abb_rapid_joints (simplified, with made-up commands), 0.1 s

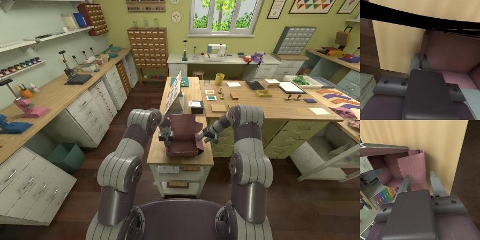R joints 9 49 5 90 42 44 -44, 525 -156 86, 7 46 -89, 7 -89 -45, 51. L joints -12 44 20 78 0 38 14, 512 90 51, 1 0 -100, 3 -100 0, 10. Torso joints 770. Base. Camera 21 -1 769, 72 0 -70, 0 -100 0
T_ROB_R: MoveAbsJ [8.6,48.9,5.0,90.2,41.7,44.0,-44.4], v10, fine, tool0;
T_ROB_R: g_MoveTo 51.4;
T_ROB_L: MoveAbsJ [-12.4,43.7,20.4,77.8,-0.4,37.9,14.2], v10, fine, tool0;
T_ROB_L: g_MoveTo 9.6;
Set_torso [770.5];
Set_base [0.0,0.0,0.0];

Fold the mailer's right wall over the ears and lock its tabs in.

T_ROB_R: MoveAbsJ [8.3,50.5,5.8,89.3,45.5,44.8,-47.7], v150, fine, tool0;
T_ROB_R: g_MoveTo 51.5;
T_ROB_L: MoveAbsJ [-12.4,45.1,20.8,77.3,-0.3,37.0,14.0], v80, fine, tool0;
T_ROB_L: g_MoveTo 8.2;
Set_torso [769.5];
